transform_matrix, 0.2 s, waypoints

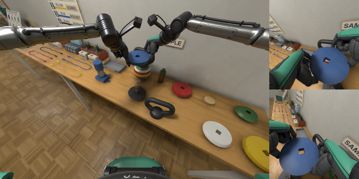R 612 -62 226, -9 33 -94, 97 23 -1, 36, tips 7 12 123, 13 81 125, 6 45 62, -10 43 56, -22 41 51. L 586 34 223, 8 -33 -94, -97 -25 1, 31, tips 9 -16 123, 13 -79 125, 6 -45 62, -10 -43 55, -22 -42 51. Base. Head 0 41. Camera 140 0 493, 66 0 -75, 0 -100 0
right matrix: -0.214 0.973 -0.085 0.612 0.916 0.231 0.329 -0.062 0.340 -0.007 -0.940 0.226; gripper: 0.036; thumb: 0.007 0.012 0.123; index: 0.013 0.081 0.125; middle: 0.006 0.045 0.062; ring: -0.010 0.043 0.056; little: -0.022 0.041 0.051
left matrix: 0.239 -0.968 0.080 0.586 -0.910 -0.252 -0.330 0.034 0.340 0.006 -0.940 0.223; gripper: 0.031; thumb: 0.009 -0.016 0.123; index: 0.013 -0.079 0.125; middle: 0.006 -0.045 0.062; ring: -0.010 -0.043 0.055; little: -0.022 -0.042 0.051
base: 0.000 0.000 0.000
head: 0.001 0.722

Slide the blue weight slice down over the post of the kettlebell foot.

right matrix: -0.218 0.973 -0.081 0.622 0.914 0.232 0.332 -0.050 0.342 -0.001 -0.940 0.225; gripper: 0.022; thumb: 0.016 0.023 0.124; index: 0.016 0.071 0.125; ring: -0.011 0.043 0.055; little: -0.021 0.040 0.052
left matrix: 0.216 -0.973 0.080 0.597 -0.915 -0.230 -0.330 0.031 0.340 -0.002 -0.941 0.222; gripper: 0.016; thumb: 0.016 -0.026 0.123; index: 0.016 -0.069 0.124; middle: 0.007 -0.045 0.062; ring: -0.010 -0.044 0.055; little: -0.021 -0.041 0.052
head: -0.007 0.721
